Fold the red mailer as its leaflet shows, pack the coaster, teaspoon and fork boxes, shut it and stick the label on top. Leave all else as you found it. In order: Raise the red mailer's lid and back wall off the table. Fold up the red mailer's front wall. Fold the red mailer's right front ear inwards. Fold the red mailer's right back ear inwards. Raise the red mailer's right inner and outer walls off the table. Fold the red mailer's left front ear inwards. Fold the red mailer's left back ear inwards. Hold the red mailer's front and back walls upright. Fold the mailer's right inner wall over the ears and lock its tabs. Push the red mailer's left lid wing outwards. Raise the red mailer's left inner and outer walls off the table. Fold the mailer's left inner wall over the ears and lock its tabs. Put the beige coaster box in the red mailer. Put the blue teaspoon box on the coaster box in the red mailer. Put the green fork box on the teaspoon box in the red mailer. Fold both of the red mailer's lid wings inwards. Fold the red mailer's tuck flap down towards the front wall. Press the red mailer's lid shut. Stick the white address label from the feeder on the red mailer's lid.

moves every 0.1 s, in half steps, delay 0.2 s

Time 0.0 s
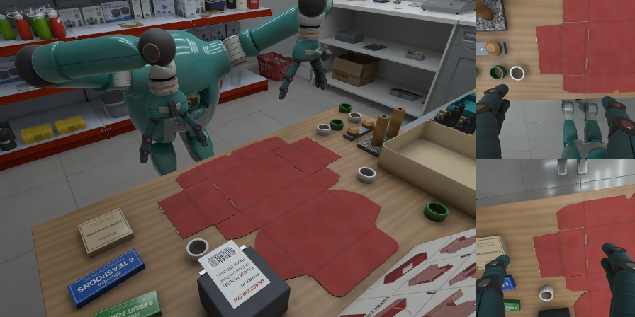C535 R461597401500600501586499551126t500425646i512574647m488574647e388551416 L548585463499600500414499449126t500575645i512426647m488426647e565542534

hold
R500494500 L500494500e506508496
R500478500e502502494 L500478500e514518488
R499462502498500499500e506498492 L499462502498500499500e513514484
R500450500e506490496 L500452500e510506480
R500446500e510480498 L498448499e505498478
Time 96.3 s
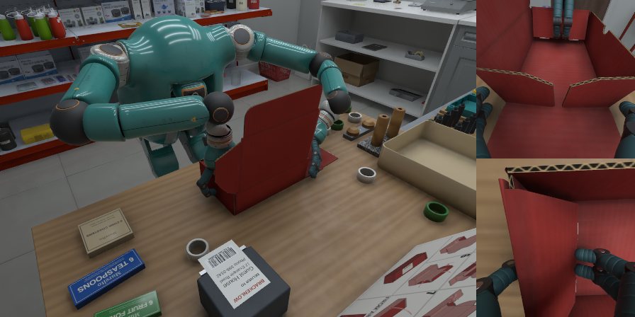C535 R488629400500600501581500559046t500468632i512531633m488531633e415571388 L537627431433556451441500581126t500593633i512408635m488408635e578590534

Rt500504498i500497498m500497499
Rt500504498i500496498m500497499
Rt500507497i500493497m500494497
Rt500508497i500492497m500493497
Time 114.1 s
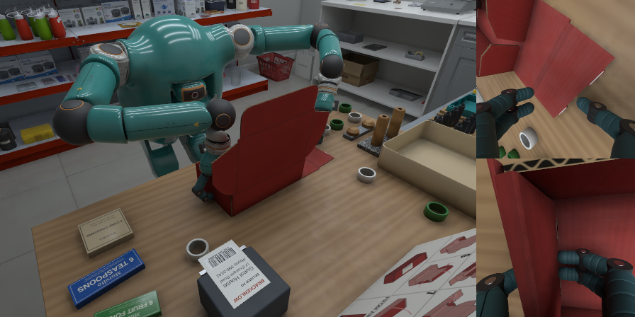C535 R483633395488599491580515559005t500487627i512510628m488510628e416572388 L562623450481583447529556578056t500537641i512464641m488464641e579569555

L501502498t500502499i500498500m500498500
L501506498t500499499i500500499m500501499
L501510498t500505499i500497499m500497499
L501514498t500503499
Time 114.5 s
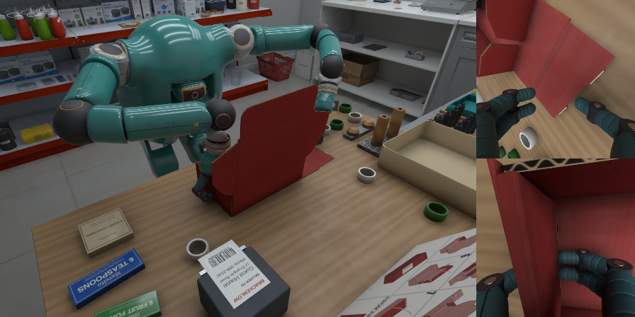C535 R483633395488599491580515559005t500487627i512510628m488510628e416572388 L562623450481583447529556578052t500534639i512465639m488465639e579569555

L502514496
L502514496
L501512498
L501500498
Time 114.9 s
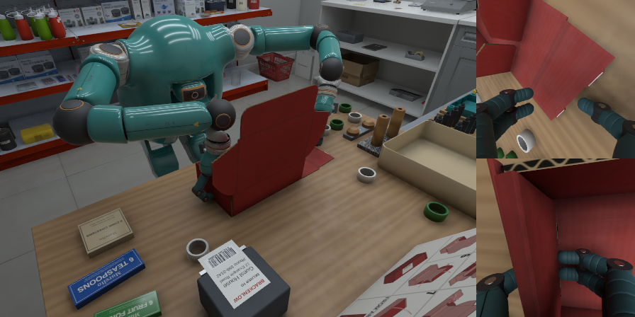C535 R483633395488599491580515559005t500487627i512510628m488510628e416572388 L562625450481583447529556578059t500538637i512463639m488463638e579570555

hold
Lt500502501
hold
hold
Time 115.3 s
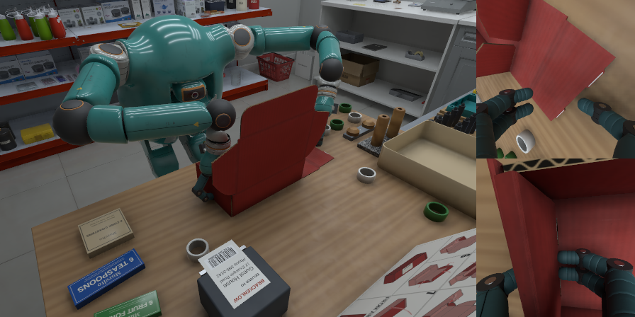C535 R483633395488599491580515559005t500487627i512510628m488510628e416572388 L562625450481583448529556578059t500538637i512462639m488462638e579570554

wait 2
L498502495
L492502492
L491502490
L491502490
L491502490
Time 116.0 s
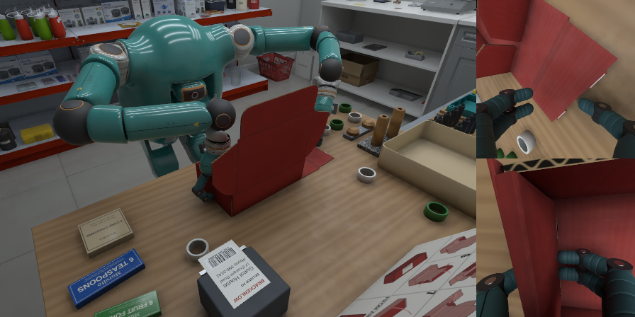C535 R483633395488599491580515559005t500487627i512510628m488510628e416572388 L561625450481583448529556578059t500539637i512462639m488462638e579570554

L491502490
L503502499t500499500
L504504502t500497500
Lt500497499
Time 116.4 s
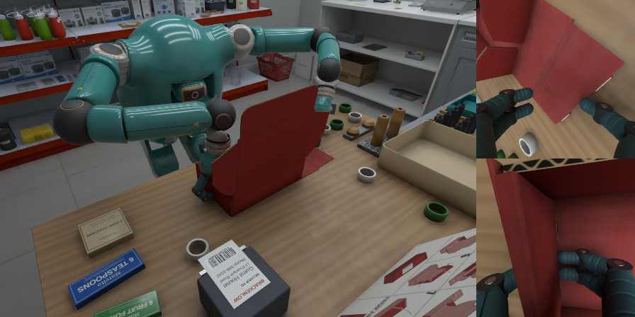C535 R483633395488599491580515559005t500487627i512510628m488510628e416572388 L560625448482583448530555578062t500541637i512462639m488462638e580571552

hold
hold
hold
L496502494
L491504490t500499500
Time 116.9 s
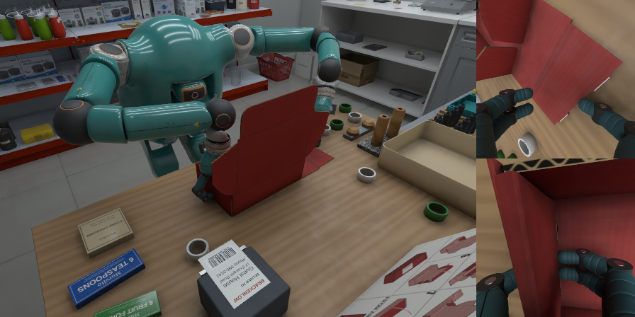C535 R483633395488599491580515559005t500487627i512510628m488510628e416572388 L560625449481583448529556578059t500539637i512462639m488462638e579571553

L489504489
Lt500497501
L490506492
Lt500495501
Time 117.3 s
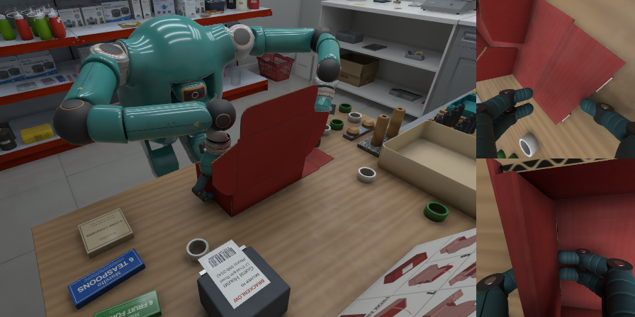C535 R483633395488599491580515559005t500487627i512510628m488510628e416572388 L560625448482583448530555578062t500541637i512462639m488462638e580572552

L490504494t500494501
L490500494
L490498492t500493500
L492494492t500492500
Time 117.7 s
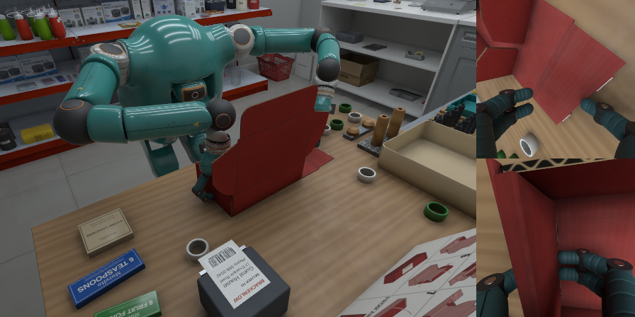C535 R483633395488599491580515559005t500487627i512510628m488510628e416572388 L559625448482584448530555578062t500542638i512462639m488462638e580572552

L492490492t500490499
L492488492
L490482492t500489498
L491474490t500489498
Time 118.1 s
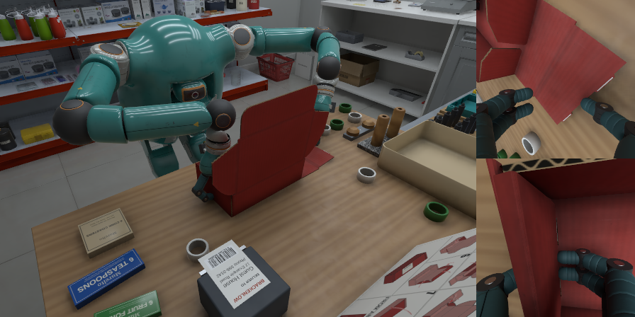C535 R483633395488599491580515559005t500487627i512510628m488510628e416572388 L559623448482584448530555578063t500542638i512462639m488462638e580571552

L488468488t500489498
L488468488
L489480489t500491498
L495494491
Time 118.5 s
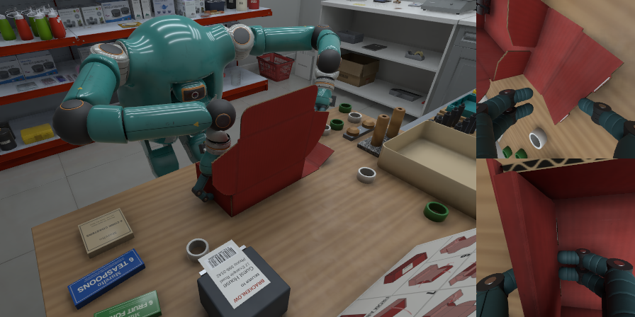C535 R483633395488599491580515559005t500487627i512510628m488510628e416572388 L558617448481583448530555578059t500538637i512462639m488462638e580569551

hold
L497502492t500496500
Lt500497500
L495500491t500498500
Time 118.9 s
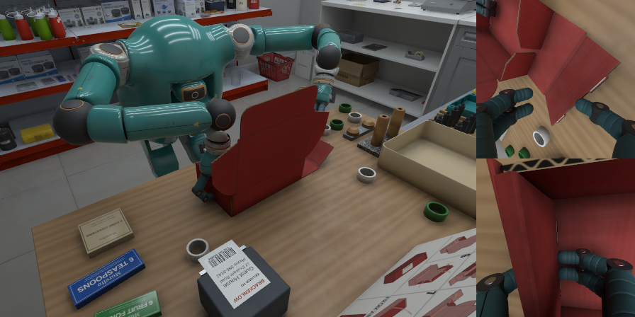C535 R483633395488599491580515559005t500487627i512510628m488510628e416572388 L557615447481583448530555578055t500535636i512462639m488462638e580568551

L488482486t500498500
L482464482t500498501
L475464477t500498501
L471472475t500499501
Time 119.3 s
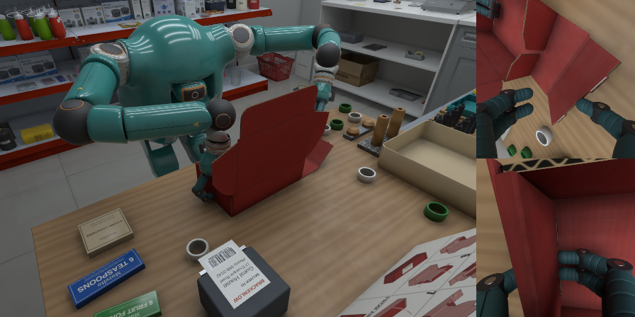C535 R483633395488599491580515559005t500487627i512510628m488510628e416572388 L556612446481583448530555578057t500536636i512462639m488462638e580568550

L471482475
L473490476t500499500
L475498477t500499500
L478502480t500500499
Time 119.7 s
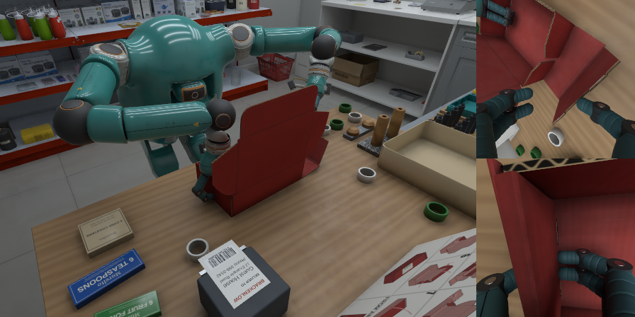C535 R483633395488599491580515559005t500487627i512510628m488510628e416572388 L550606442481583448530556578057t500537637i512462639m488462638e581569544

L498504495
L521508511t500501500
L539518525
L547528533499500502500t500501501
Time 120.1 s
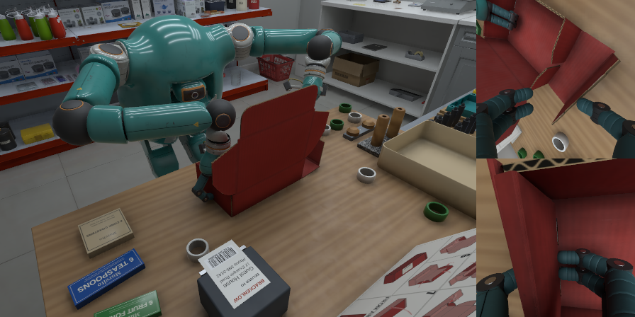C535 R483633395488599491580515559005t500487627i512510628m488510628e416572388 L548606440481583448529556578058t500537637i512462639m488462638e581570540

L549540533494500504500t500501500e491482563
L542548528486502507500e488480566
L521550517481510509500e489498552
L498546504476516510500
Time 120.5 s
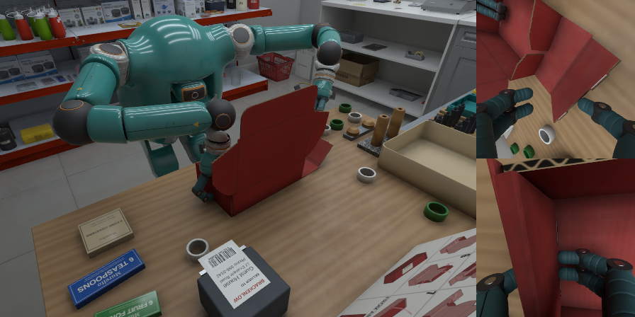C535 R483633395488599491580515559005t500487627i512510628m488510628e416572388 L558612447479581445528559576059t500538637i512462639m488462638e580567551

L477536488481518509500
L464520477489518506500
L462508471495516502500
L468494474500512500500
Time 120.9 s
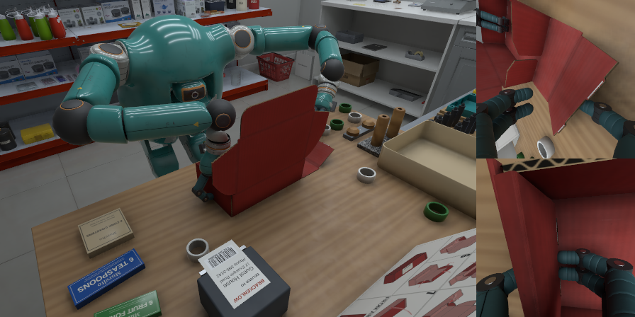C535 R483633395488599491580515559005t500487627i512510628m488510628e416572388 L556620447467570437532571562059t500539637i512462638m488462638e578570558

L471474477503510497500
L474460479506508496500
L471452477509508495500
L466452473509510495500
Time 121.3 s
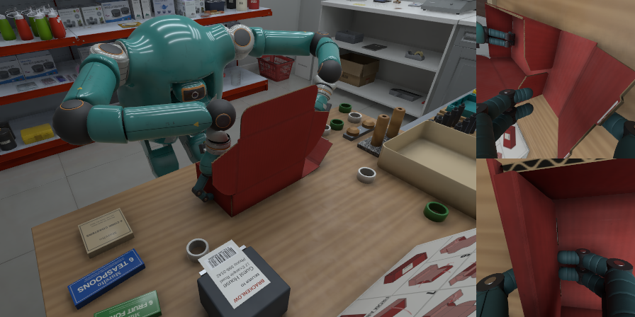C535 R483633395488599491580515559005t500487627i512510628m488510628e416572388 L548617442462571440538571559060t500539637i512462639m488462638e579575552

L459454468509510495500
L454458464509508495500t500498500
L449466461507508494500
L445474460506510496500
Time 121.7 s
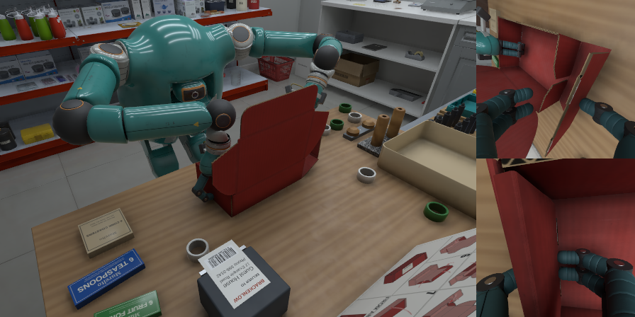C535 R483633395488599491580515559005t500487627i512510628m488510628e416572388 L540607437461576448545565561061t500540637i512462639m488462638e581575541

L444486457508510497500t500498500e492496421
L444494457509508495500t500498500
L446502458507508494500
L453508463504508495500
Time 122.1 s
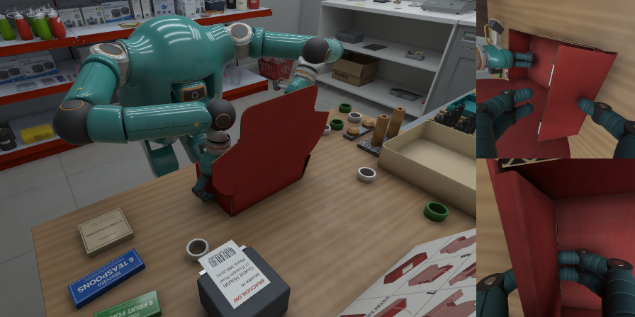C535 R483633395488599491580515559005t500487627i512510628m488510628e416572388 L528602429461580455552560561059t500539637i512462639m488462638e580574524

L471508477503506497500
L489506489
hold
hold
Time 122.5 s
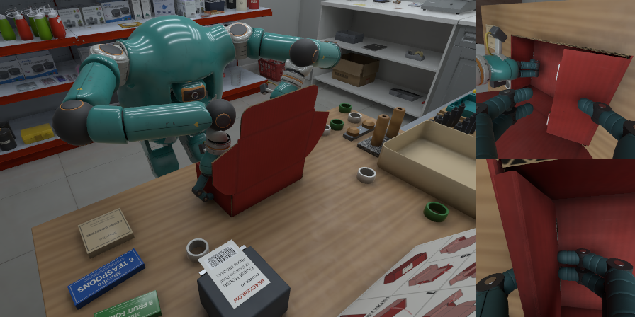C535 R483633395488599491580515559005t500487627i512510628m488510628e416572388 L520602423461583460557556560059t500538637i512462639m488462638e576574510

L515464506
L531430519500502500500t500501501
L559450540500504500500
L583492556500506500500t500501502i500499501m500499501
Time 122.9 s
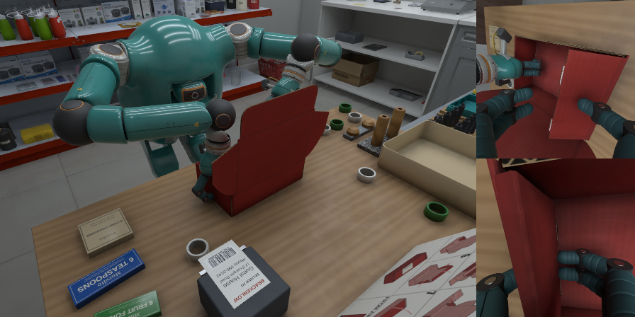C535 R483633395488599491580515559005t500487627i512510628m488510628e416572388 L522597424461583459557556560058t500538637i512462639m488462638e576573510

L594512565500506500500e520494599
L594516567500508500500t500501501m500499501e513490599
L594516567502508501500e506490589
L594520565502508501500e501490581
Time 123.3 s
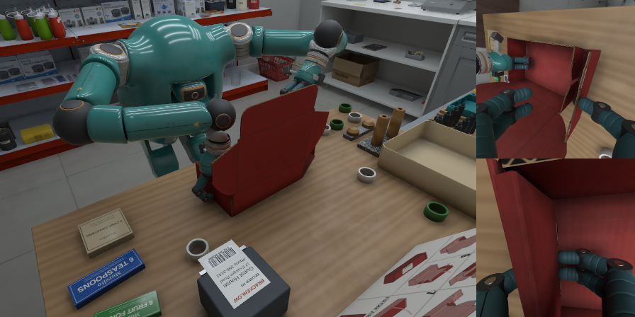C535 R483633395488599491580515559005t500487627i512510628m488510628e416572388 L539594437460583461560556557061t500539639i512461639m488461639e580569526

L588534560498508504500e496492576
L579554554494508508500
L560578538489508515500
L535596519486510518500
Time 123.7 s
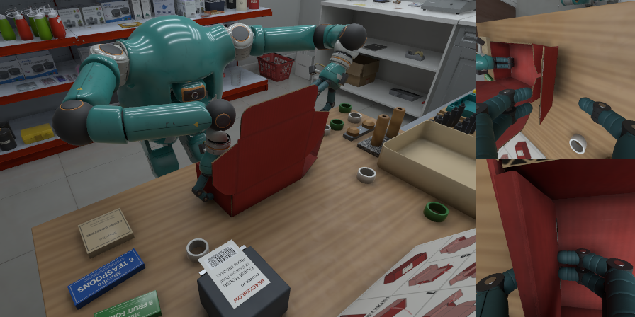C535 R483633395488599491580515559005t500487627i512510628m488510628e416572388 L558600452455581462562558553062t500540639i512461639m488461639e581567544

L499582493491508511500
L467550471497504503500
L445512455502502496500
L438484451506500492500
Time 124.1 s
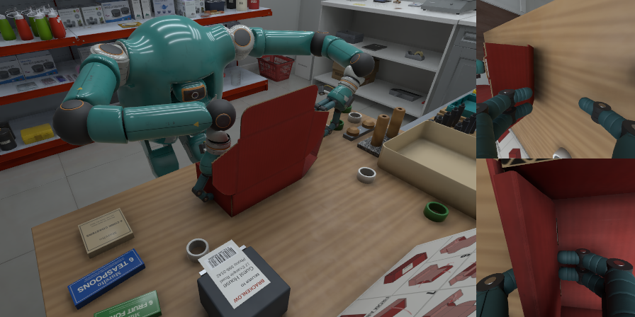C535 R483633395488599491580515559005t500487627i512510628m488510628e416572388 L562616454445573459558568544062t500540639i512461639m488461639e580575551

L438474451503500497500e504498448
L438476451498500504500
L433482448494500510500
L428486444490500513500m500500501
